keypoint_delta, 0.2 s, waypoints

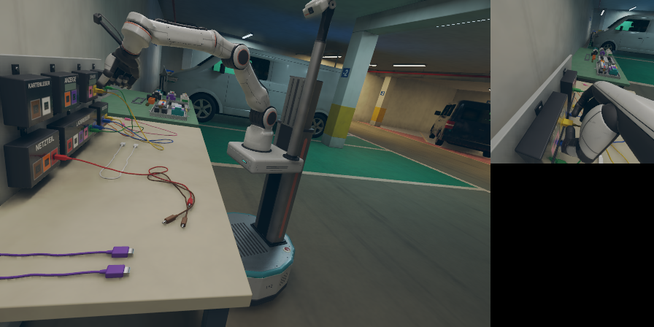R -522 139 1011, -49 87 -9, -18 0 98, 11, tips 24 43 155, 25 90 157, 9 62 105, -14 56 92, -31 57 83. Base. Camera 1210, 6 31 95, 98 -18 0

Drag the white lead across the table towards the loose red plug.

R526491505500500497500500507t499494500i499505500m500500501r500501501l500499501 B500500500
